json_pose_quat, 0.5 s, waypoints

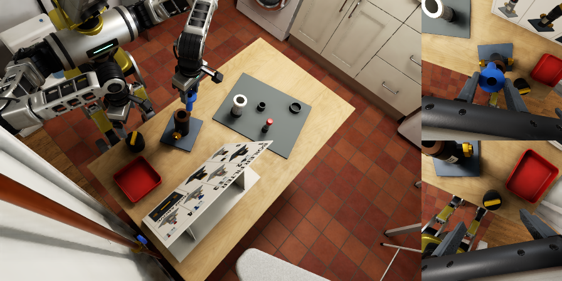R 391 -79 1057, 0 0 -100, 72 -70 0, 103. L 458 120 1107, 0 0 -100, 26 -97 0, 46. Base. Camera 855 -196 1819, -29 34 -90, 63 77 9
{"right": {"position": [0.391, -0.079, 1.057], "rotation": [0.001, -0.922, -0.388, -0.002], "gripper": 0.103}, "left": {"position": [0.458, 0.120, 1.107], "rotation": [0.000, -0.992, -0.129, -0.001], "gripper": 0.046}, "base": [0.000, 0.000, 0.000]}

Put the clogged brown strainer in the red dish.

{"right": {"position": [0.424, 0.020, 1.048], "rotation": [0.001, -0.918, -0.397, -0.002], "gripper": 0.090}, "left": {"position": [0.495, 0.234, 1.094], "rotation": [0.000, -0.980, -0.197, -0.001], "gripper": 0.030}}
